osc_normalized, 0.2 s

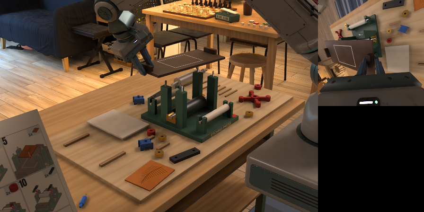R 561 140 217, -8 -47 -88, 11 87 -48, 22. Base. Camera -224 935 615, 62 -66 -42, -74 -67 -2

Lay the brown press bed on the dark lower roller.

[0.065, -0.114, -0.006, -0.004, -0.004, -0.292, 0.99, 0.000, 0.000, 0.000]
